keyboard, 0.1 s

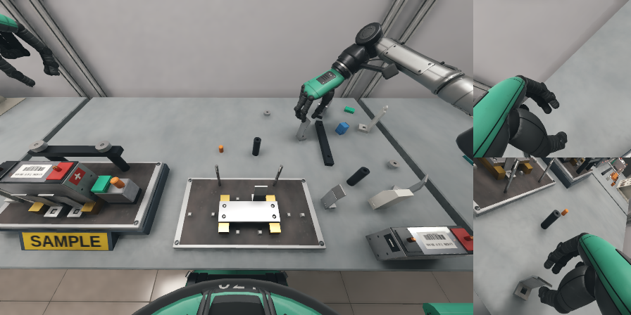R 239 329 430, 0 100 1, -96 1 -27, 27, tips 15 26 124, 23 67 126, 6 68 126, -10 40 66, -21 39 59. L -436 161 359, 0 100 0, -17 0 -98, 36, tips 15 -21 124, 24 -72 125, 7 -72 126, -10 -40 66, -22 -39 59. Base. Head 0 45. Camera 435, 0 79 61, 100 0 0

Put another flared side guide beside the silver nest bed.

R> a1 f12
